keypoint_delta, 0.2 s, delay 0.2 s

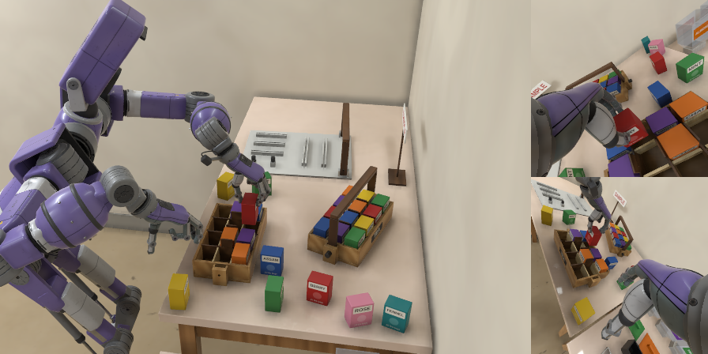R -216 842 1062, -1 100 0, 91 1 42, 92, tips 16 -6 124, 24 100 125, 7 101 126, -10 40 66. L -43 911 1342, 0 100 1, -99 0 16, 34, tips 15 -21 124, 23 -70 126, 6 -70 125, -10 -43 56. Base. Camera 1064, 0 53 85, 100 0 0

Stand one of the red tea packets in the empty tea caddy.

R500500500496500499504500502t500500500i500500500m500500500r500500499 L499519499515500496485500500t501480496i499510498m500510497r500500500 B500500500
